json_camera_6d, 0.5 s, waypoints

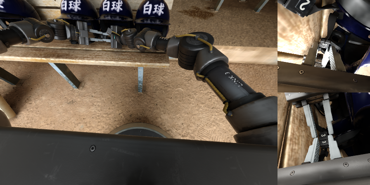R -206 -343 614, -82 -31 48, 10 -90 -42, 22. L -236 -346 612, 81 -17 56, 10 -91 -41, 29. Head 4 59. Camera 394, 0 -52 -86
{"right": {"position": [-0.206, -0.343, 0.614], "rotation": [-0.563, 0.296, -0.771, 0.096, -0.904, -0.417], "gripper": 0.022}, "left": {"position": [-0.236, -0.346, 0.612], "rotation": [-0.576, -0.388, 0.719, 0.099, -0.907, -0.410], "gripper": 0.029}, "head": [0.067, 1.029]}

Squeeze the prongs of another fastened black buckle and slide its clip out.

{"right": {"position": [-0.208, -0.342, 0.612], "rotation": [-0.555, 0.303, -0.775, 0.094, -0.903, -0.420], "gripper": 0.000}, "left": {"position": [-0.236, -0.347, 0.618], "rotation": [-0.582, -0.385, 0.716, 0.098, -0.908, -0.408], "gripper": 0.029}, "head": [0.067, 1.029]}
